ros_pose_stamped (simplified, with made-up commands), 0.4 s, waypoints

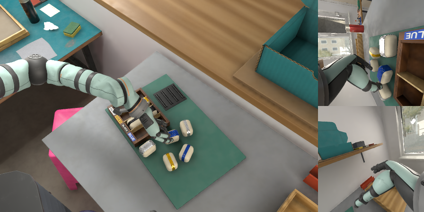R 452 -254 400, 69 56 -45, 67 -73 12, 81, tips 13 -10 103, 18 89 104, 3 90 105. L 577 73 64, 65 -8 -76, 12 99 0, 28, tips 13 -11 105, 13 -68 106, 6 -36 62. Base. Camera 406 -331 863, 20 52 -83, 90 -43 -6
right_pose: {position: {x: 0.4517, y: -0.2544, z: 0.3996}, orientation: {x: -0.782, y: -0.337, z: -0.505, w: 0.141}}
right_gripper: {position: 0.0806}
right_thumb: {thumb_x: 0.0126, thumb_y: -0.0103, thumb_z: 0.1033}
right_index: {index_x: 0.0178, index_y: 0.0890, index_z: 0.1043}
right_middle: {middle_x: 0.0034, middle_y: 0.0896, middle_z: 0.1053}
left_pose: {position: {x: 0.5766, y: 0.0725, z: 0.0639}, orientation: {x: 0.058, y: 0.935, z: -0.022, w: 0.348}}
left_gripper: {position: 0.0284}
left_thumb: {thumb_x: 0.0127, thumb_y: -0.0112, thumb_z: 0.1050}
left_index: {index_x: 0.0128, index_y: -0.0680, index_z: 0.1058}
left_middle: {middle_x: 0.0056, middle_y: -0.0364, middle_z: 0.0625}
base: {forward: 0.0000, left: 0.0000, turn_left: 0.000}

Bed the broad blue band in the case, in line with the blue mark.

right_pose: {position: {x: 0.4517, y: -0.2540, z: 0.3997}, orientation: {x: -0.782, y: -0.338, z: -0.505, w: 0.140}}
left_pose: {position: {x: 0.5772, y: 0.0710, z: 0.0618}, orientation: {x: 0.060, y: 0.936, z: -0.023, w: 0.347}}
left_gripper: {position: 0.0288}
left_thumb: {thumb_x: 0.0128, thumb_y: -0.0109, thumb_z: 0.1050}
left_index: {index_x: 0.0129, index_y: -0.0677, index_z: 0.1058}
left_middle: {middle_x: 0.0056, middle_y: -0.0364, middle_z: 0.0618}
base: {forward: 0.0001, left: -0.0001, turn_left: 0.000}
